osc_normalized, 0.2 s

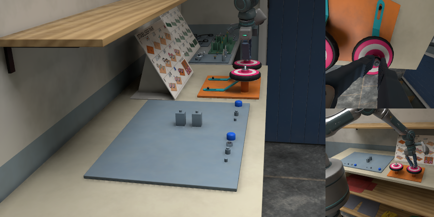R 246 -687 121, -11 -22 -97, -41 -88 25, 15. Base. Camera 818 1022 536, -10 -93 -34, -99 13 -5

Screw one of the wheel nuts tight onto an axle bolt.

[0.000, 0.000, 0.000, -0.003, 0.000, -0.001, 1.00, 0.000, 0.000, 0.000]
